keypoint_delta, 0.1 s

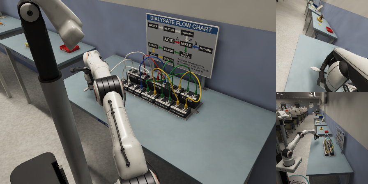R -337 777 1173, -4 100 -2, -32 0 95, 0, tips 25 55 155, 27 74 157, 9 62 91, -14 58 81, -31 59 73. Base. Camera 836, -3 57 82, 100 5 0

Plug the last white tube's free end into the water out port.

R500499500502500500502500500t501510495i501491495m500502498r500502499l500500499 B500500500
